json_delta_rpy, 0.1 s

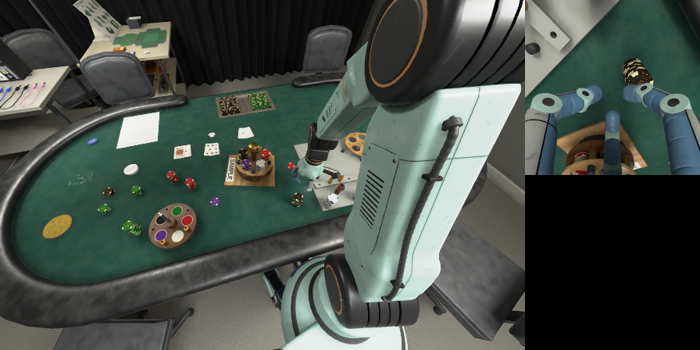R 300 -135 874, 0 2 -100, -11 99 2, 27, tips 0 -22 147, 19 10 147, -19 11 147. Base. Camera 39 179 1477, 51 -25 -83, -44 -90 0

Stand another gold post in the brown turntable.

{"arm": {"position": {"x": -2.7, "y": -23.6, "z": -0.3}, "rotation": {"roll": 0.0, "pitch": 0.1, "yaw": 1.1}}}
